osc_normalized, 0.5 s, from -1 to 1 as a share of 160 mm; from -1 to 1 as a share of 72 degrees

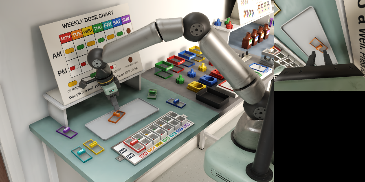R 481 326 916, -10 -24 -97, 92 -39 0, 26. Base. Camera -356 1006 1616, 62 -60 -51, -70 -72 -1

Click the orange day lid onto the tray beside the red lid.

[-0.015, -0.021, 0.014, 0.121, -0.124, -0.560, 0.52, 0.000, 0.000, 0.000]
